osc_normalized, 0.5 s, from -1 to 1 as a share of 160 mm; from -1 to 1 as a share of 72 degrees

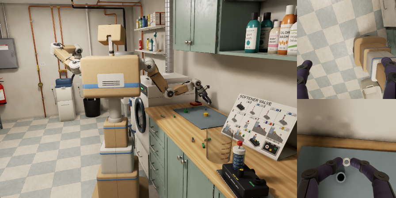R 206 -818 81, 19 -55 -81, -95 -32 0, 12, tips 0 -15 146, 0 14 147. L 365 367 276, 0 0 -100, 0 -100 0, 126, tips 0 75 146, 0 -74 147. Base. Camera -1711 -242 642, 97 -2 -26, -2 -100 -2

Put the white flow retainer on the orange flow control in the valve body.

[-0.151, 0.283, 0.639, -0.087, -0.030, -0.005, 1.00, 0.000, 0.017, -0.007, 0.000, -0.037, -0.020, 0.000, 0.002, -0.001, 0.000, 0.000, 0.000, -1.00, 0.000, 0.000, 0.000, 0.000, 0.000, 0.000, 0.000, 0.000, 0.000]
